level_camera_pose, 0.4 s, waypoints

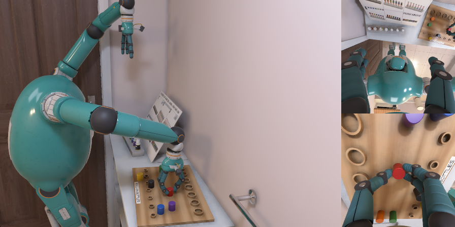R 16 684 1080, -6 100 -1, -94 -6 -34, 20, tips 0 -20 146, 12 17 147, -12 17 147. L -203 195 1502, 0 100 0, 33 0 -94, 126, tips 0 75 145, 12 -74 147, -12 -74 147. Base. Camera 723, 1 32 95, 100 -3 0
R504671520494600499406494466020t500500500i500500500m500500500 L449549625500600500533500406126t500500500i500500500m500500500 B500500500

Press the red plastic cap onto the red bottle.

R504670520494600499406494466002t500525489i500482492m500483492
